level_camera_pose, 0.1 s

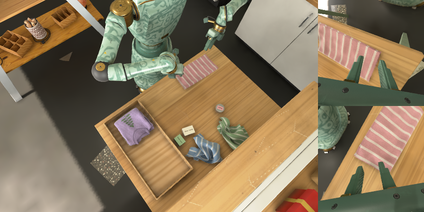R 96 934 533, 33 92 22, 94 -29 -18, 33. L 290 940 719, -26 91 -32, 71 40 58, 34. Base. Camera 1011, -1 94 34, 100 1 0
R524734383533592522594471482033 L572735430474591468571540558034 B500500500

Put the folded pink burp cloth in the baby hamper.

R526733382531593519592476468033 L571735429477592468572538558034
